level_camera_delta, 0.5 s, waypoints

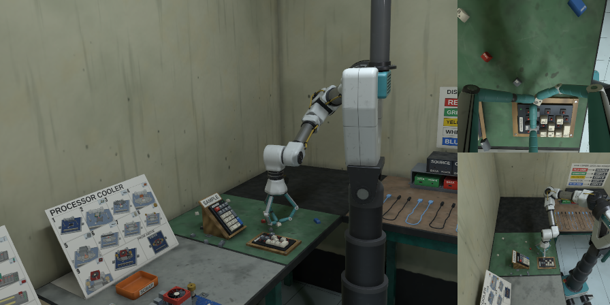R 148 695 1542, 0 100 0, 43 0 -90, 10, tips 0 -5 167, 13 5 168, -14 7 168. Base. Camera 724, -1 24 97, 100 6 0

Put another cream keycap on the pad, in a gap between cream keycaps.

R490502437500453500490t500499500i497500499m504499499
